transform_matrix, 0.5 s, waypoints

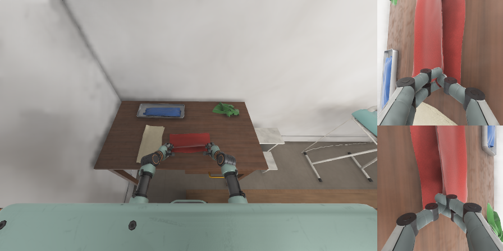R 496 -121 835, 65 24 -72, 74 0 67, 0, tips 0 1 143, 12 0 145, -12 7 146. L 491 135 835, 64 -32 -70, -74 -1 -67, 0, tips 0 3 145, 12 -4 147, -12 -5 147. Base. Head 0 55. Camera 125 25 1630, 57 -1 -82, 0 -100 2
right matrix: -0.161 0.740 0.653 0.496 0.972 0.004 0.236 -0.121 0.172 0.672 -0.720 0.835; gripper: 0.000; thumb: 0.000 0.001 0.143; index: 0.012 0.000 0.145; middle: -0.012 0.007 0.146
left matrix: -0.211 -0.743 0.635 0.491 -0.947 -0.006 -0.321 0.135 0.242 -0.670 -0.702 0.835; gripper: 0.000; thumb: 0.000 0.003 0.145; index: 0.012 -0.004 0.147; middle: -0.012 -0.005 0.147
base: 0.000 0.000 0.000
head: 0.001 0.959

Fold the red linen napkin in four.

right matrix: -0.161 0.740 0.653 0.482 0.972 0.005 0.233 -0.122 0.169 0.672 -0.721 0.828; thumb: 0.000 0.011 0.137; index: 0.012 -0.009 0.140; middle: -0.012 -0.004 0.141
left matrix: -0.209 -0.749 0.629 0.481 -0.949 0.000 -0.316 0.135 0.236 -0.663 -0.711 0.826; thumb: 0.000 -0.012 0.137; index: 0.012 0.009 0.140; middle: -0.012 0.007 0.141
head: 0.002 0.959
